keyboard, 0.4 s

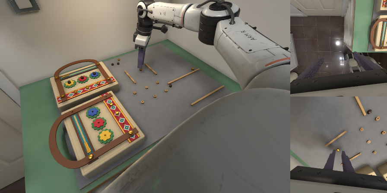R -24 435 619, -12 99 1, -21 -1 -98, 26. L -430 241 -45, 0 100 0, 75 0 66, 128. Base. Head -41 48. Camera 488, 0 75 67, 100 0 0

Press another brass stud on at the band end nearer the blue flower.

R> d1 f7 w3
